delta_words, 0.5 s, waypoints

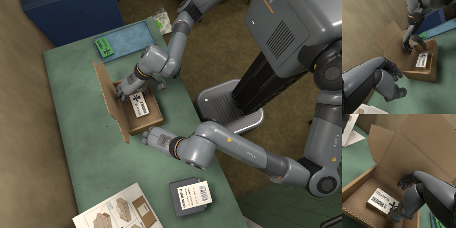R -155 745 304, 0 100 -1, -93 0 -36, 73, tips 17 1 123, 28 91 125, 6 91 124, -17 92 121. L -52 693 122, -16 98 7, 90 18 -40, 30, tips 17 -24 124, 26 -70 125, 6 -70 125, -15 -70 121. Base. Camera 1657, -1 96 29, 100 1 0

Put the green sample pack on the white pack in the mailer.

R left 68 up 19 away 184 ccw 4 open 1t500500500i500500500m500500500r500500500 L right 0 open 1t500500500i500500500m500500500r500500500 B500500500
